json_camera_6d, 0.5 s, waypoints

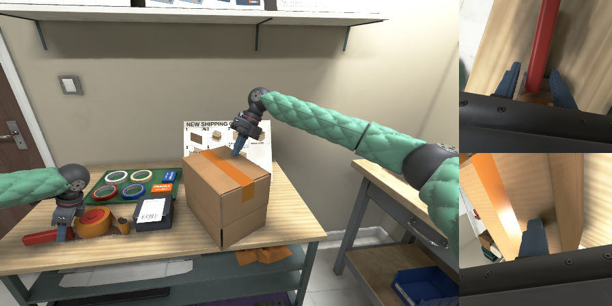R 22 -2 771, -42 90 12, 72 25 64, 0. L -545 259 692, -36 88 30, -31 -42 85, 46. Base. Camera 571, 0 -90 -44
{"right": {"position": [0.022, -0.002, 0.771], "rotation": [-0.549, -0.360, 0.754, 0.722, 0.250, 0.645], "gripper": 0.000}, "left": {"position": [-0.545, 0.259, 0.692], "rotation": [-0.879, -0.214, -0.426, -0.311, -0.420, 0.853], "gripper": 0.046}, "base": [0.000, 0.000, 0.000]}

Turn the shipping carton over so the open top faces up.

{"right": {"position": [0.040, -0.025, 0.765], "rotation": [-0.427, -0.293, 0.855, 0.767, 0.383, 0.514], "gripper": 0.036}, "left": {"position": [-0.472, 0.199, 0.676], "rotation": [-0.954, -0.141, -0.264, -0.179, -0.439, 0.880], "gripper": 0.010}, "base": [0.000, 0.000, 0.000]}
